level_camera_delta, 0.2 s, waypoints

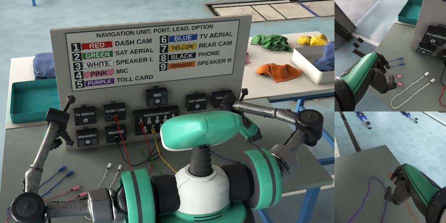R 388 1117 1438, 11 91 40, 80 16 -57, 12, tips 17 28 106, 17 66 108, 7 44 74, -10 40 66, -21 39 59. L -356 1025 1238, 36 91 21, 88 -26 -40, 12, tips 17 -28 107, 17 -66 108, 6 -44 75, -10 -40 66, -22 -39 59. Base. Camera 1272, 2 57 82, 100 -3 0

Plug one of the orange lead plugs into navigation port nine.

R513522480493527497500t500500500m500500500r500500500l500500500 L500501500500500500499t500500500i499499500m500500500r500500500l500499500 B500500500
